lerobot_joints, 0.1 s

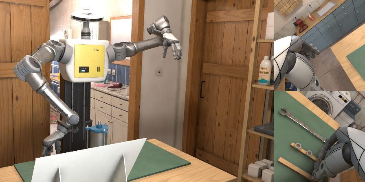R joints 67 52 -112 95 -122 78 -16, 464 -367 16, 0 0 -100, 1 -100 0, 1, tips 18 39 122, 19 63 123, 7 49 68, -12 47 60. L joints 70 97 -41 136 87 -79 61, 521 340 553, 0 0 -100, -100 0 0, 104, tips 9 10 133, 25 -112 135, 7 -113 135, -11 -113 131. Torso joints 928. Base. Camera 1878 -830 626, -81 56 -16, 56 83 4
{"right_j1.pos": 66.9, "right_j2.pos": 51.6, "right_j3.pos": -111.7, "right_j4.pos": 95.0, "right_j5.pos": -122.4, "right_j6.pos": 77.7, "right_j7.pos": -16.3, "right_grip.pos": 1, "right_thumb_x.pos": 17.7, "right_thumb_y.pos": 39.0, "right_thumb_z.pos": 122.4, "right_index_x.pos": 18.7, "right_index_y.pos": 63.4, "right_index_z.pos": 123.4, "right_middle_x.pos": 7.3, "right_middle_y.pos": 48.9, "right_middle_z.pos": 67.6, "right_ring_x.pos": -11.6, "right_ring_y.pos": 46.9, "right_ring_z.pos": 60.5, "left_j1.pos": 70.0, "left_j2.pos": 97.4, "left_j3.pos": -40.6, "left_j4.pos": 135.9, "left_j5.pos": 86.6, "left_j6.pos": -79.5, "left_j7.pos": 61.5, "left_grip.pos": 100, "left_thumb_x.pos": 8.8, "left_thumb_y.pos": 9.9, "left_thumb_z.pos": 133.1, "left_index_x.pos": 24.9, "left_index_y.pos": -112.5, "left_index_z.pos": 134.8, "left_middle_x.pos": 6.5, "left_middle_y.pos": -112.5, "left_middle_z.pos": 135.3, "left_ring_x.pos": -11.4, "left_ring_y.pos": -113.2, "left_ring_z.pos": 131.3, "t1.pos": 928.4, "forward.pos": 0.0, "left.pos": 0.0, "turn_left.pos": 0.0}

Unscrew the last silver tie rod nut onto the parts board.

{"right_j1.pos": 66.9, "right_j2.pos": 51.6, "right_j3.pos": -111.7, "right_j4.pos": 95.0, "right_j5.pos": -122.4, "right_j6.pos": 77.7, "right_j7.pos": -16.3, "right_grip.pos": 0, "right_thumb_x.pos": 17.7, "right_thumb_y.pos": 38.5, "right_thumb_z.pos": 121.9, "right_index_x.pos": 18.7, "right_index_y.pos": 63.5, "right_index_z.pos": 123.4, "right_middle_x.pos": 7.3, "right_middle_y.pos": 48.5, "right_middle_z.pos": 67.6, "right_ring_x.pos": -11.6, "right_ring_y.pos": 47.0, "right_ring_z.pos": 60.5, "left_j1.pos": 70.1, "left_j2.pos": 97.3, "left_j3.pos": -40.6, "left_j4.pos": 135.9, "left_j5.pos": 86.6, "left_j6.pos": -79.5, "left_j7.pos": 61.5, "left_grip.pos": 100, "left_thumb_x.pos": 8.8, "left_thumb_y.pos": 9.9, "left_thumb_z.pos": 133.1, "left_index_x.pos": 24.9, "left_index_y.pos": -112.5, "left_index_z.pos": 134.8, "left_middle_x.pos": 6.5, "left_middle_y.pos": -112.5, "left_middle_z.pos": 135.3, "left_ring_x.pos": -11.4, "left_ring_y.pos": -113.2, "left_ring_z.pos": 131.3, "t1.pos": 928.4, "forward.pos": 0.0, "left.pos": 0.0, "turn_left.pos": 0.0}
